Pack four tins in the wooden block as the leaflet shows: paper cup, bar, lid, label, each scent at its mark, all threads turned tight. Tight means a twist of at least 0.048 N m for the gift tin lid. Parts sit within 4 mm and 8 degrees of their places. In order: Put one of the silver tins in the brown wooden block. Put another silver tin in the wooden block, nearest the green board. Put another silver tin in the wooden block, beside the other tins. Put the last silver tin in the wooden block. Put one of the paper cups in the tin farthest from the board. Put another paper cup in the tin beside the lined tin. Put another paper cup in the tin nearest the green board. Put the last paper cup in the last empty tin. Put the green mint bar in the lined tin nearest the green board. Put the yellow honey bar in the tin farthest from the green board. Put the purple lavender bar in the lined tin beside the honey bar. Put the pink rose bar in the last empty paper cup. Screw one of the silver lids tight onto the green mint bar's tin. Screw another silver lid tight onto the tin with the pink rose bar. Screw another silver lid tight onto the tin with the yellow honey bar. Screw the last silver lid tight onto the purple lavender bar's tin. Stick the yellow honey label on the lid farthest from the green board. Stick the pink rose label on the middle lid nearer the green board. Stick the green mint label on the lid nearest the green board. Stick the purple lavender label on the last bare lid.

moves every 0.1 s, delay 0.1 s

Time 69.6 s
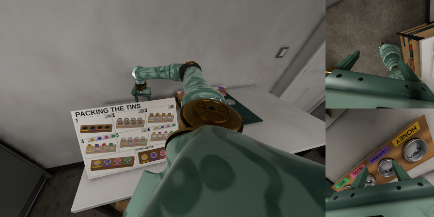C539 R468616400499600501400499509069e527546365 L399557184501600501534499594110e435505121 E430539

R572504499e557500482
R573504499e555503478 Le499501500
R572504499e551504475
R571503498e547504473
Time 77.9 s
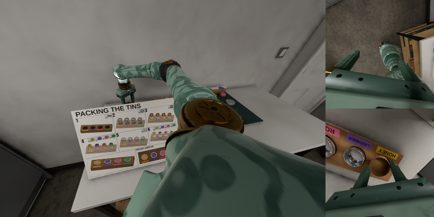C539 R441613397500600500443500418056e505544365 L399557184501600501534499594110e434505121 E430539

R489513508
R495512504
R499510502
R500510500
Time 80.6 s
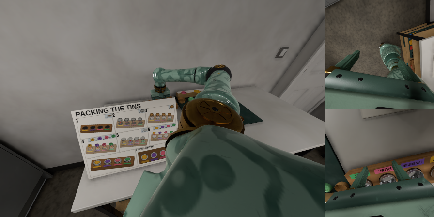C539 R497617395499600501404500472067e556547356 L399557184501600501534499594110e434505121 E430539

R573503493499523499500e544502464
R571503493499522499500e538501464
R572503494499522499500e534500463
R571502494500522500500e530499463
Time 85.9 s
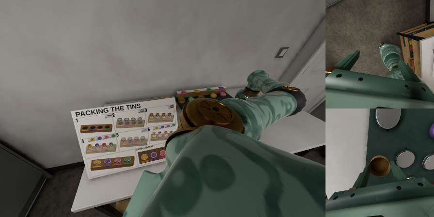C539 R618613386501600500434500576059e589549321 L399557184501600501534499594110e434505121 E430539

R434490524500459501500
R432495524500461501500
R431498523500463501500
R432499522500465501500
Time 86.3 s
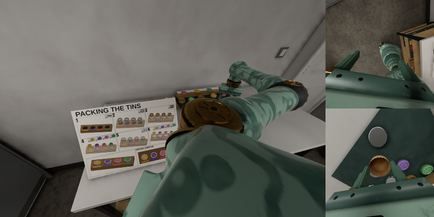C539 R593608395500600501404500527059e588547323 L399557184501600501534499594110e434505121 E430539

R432500521500468500500
R431501519500470500500
R431501515500472500500e479504529
R431501512500474501500e478504527
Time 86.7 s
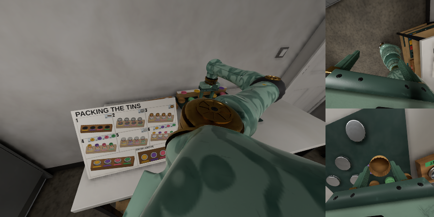C539 R565608404500600500402501480059e582547334 L399557184501600501534499594110e434505121 E430539

R429500509500476501500e475502528
R430501507500478501500e473500527
R430502504500480501500e471500526
R430502501500481500500e468499526
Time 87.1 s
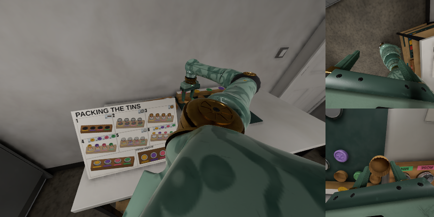C539 R536609408500600500415500448059e571549345 L399558184501600501534499594110e434506121 E430539

R430502498500483500500
R430502496501485501500
R430503494501488501500
R430503494500490500500
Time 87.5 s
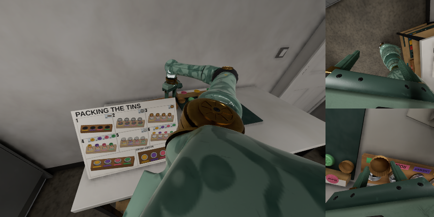C539 R507610407500600500431500428059e557547356 L399557184501600501534499594110e434505121 E430539

R430503494500491500500
R432503494500493501500
R444502494500495501500
R458501496
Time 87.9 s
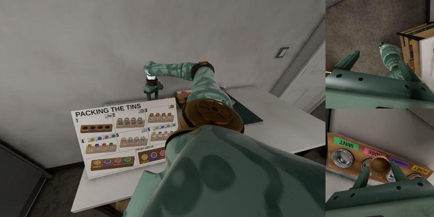C539 R478612405500600500441500420059e536545364 L399557184501600501534499594110e435505121 E430539

R477499498
hold
hold
R501500500
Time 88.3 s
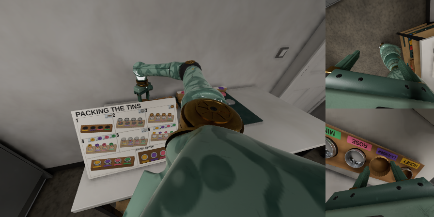C539 R466612404500600499442500418059e527545366 L399557184501600501534499594110e435505121 E430539

hold
hold
hold
hold
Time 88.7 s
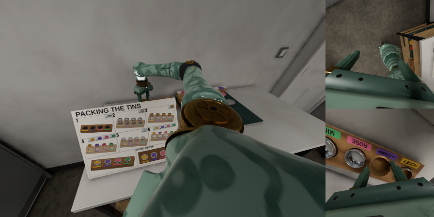C539 R466612404500600500442500418059e527545366 L399557184501600501534499594110e434505121 E430539

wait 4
R491504506
R483509512e473498502
R482512512
R487512509
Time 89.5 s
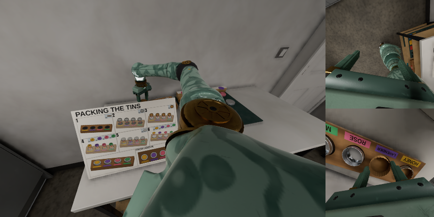C539 R463614406500600499442499418059e521545366 L399557184501600501534499594110e434505121 E430539

R495512504
R499510501
R500510500
R500509500
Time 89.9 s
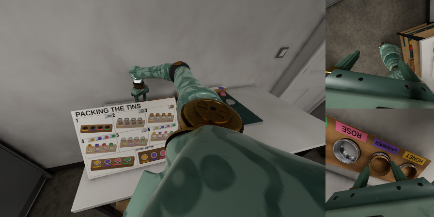C539 R460619408500600499442499418059e515546366 L399557184501600501534499594110e434505121 E430539

R500506500
hold
hold
R500499500500499500508
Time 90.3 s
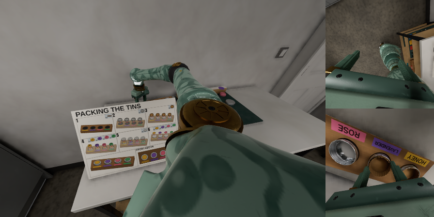C539 R460622408500600500442500418059e515547366 L399557184501600501534499594110e434505121 E430539

hold
hold
R501500499
hold
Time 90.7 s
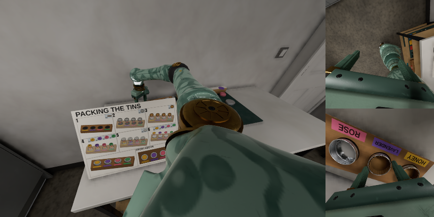C539 R460622408500600499443500418067e515547366 L399557184501600501534499594110e435505121 E430539

hold
hold
R504486501500509500500
R510474502500520500500
R525471504500534500500
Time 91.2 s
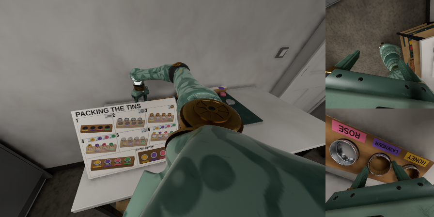C539 R460620408500600500439500420067e516546366 L399557184501600501534499594110e435505121 E430539

R540477505500545500503
R550485507500550500500
R552491508499551500500
R553496508499551500500
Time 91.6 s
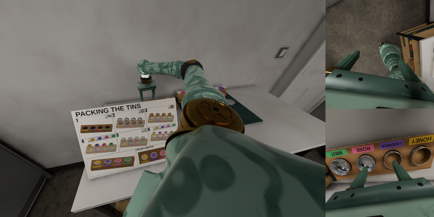C539 R474610411500600501406500467070e530544365 L399557184501600501534499594110e434505121 E430539

R553498507499551500500
R554499507499551499500
R553500508499551499500e528505489
R552500508499551500500e526506488
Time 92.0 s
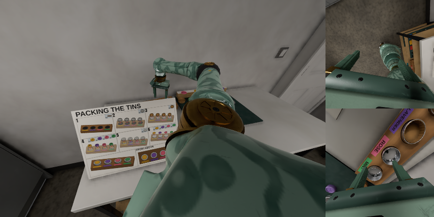C539 R496609414500600500408500539070e545546361 L399557184501600501534499594110e434505121 E430539

R552500507499551500500e526505488
R553500507499551500500e524501488
R553501507500551499500e520501489
R553501508500551499500e517500490
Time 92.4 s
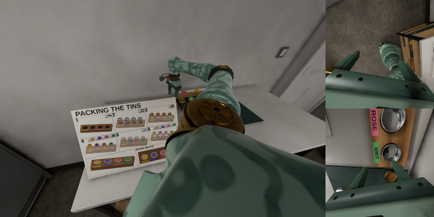C539 R518609417500600500458500591070e556547356 L399557184501600501534499594110e435505121 E430539

R552501508499550500500e514500490
R553502508499551500500
R552504507500551500500
R552506507500551499500
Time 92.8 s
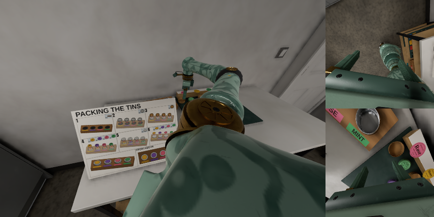C539 R540610420500600499530501596070e562547353 L399557184501600501534499594110e434505121 E430539

R549508507500549499500
R540510506500540500500
R529510505500530500500
R515506503500517500500
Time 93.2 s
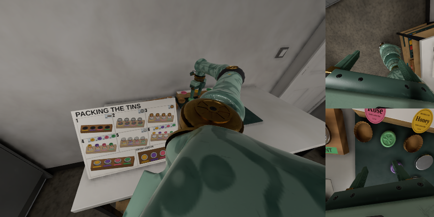C539 R559613423500600499583501555070e562546352 L399557184501600501534499594110e434505121 E430539

R505502501
hold
hold
hold
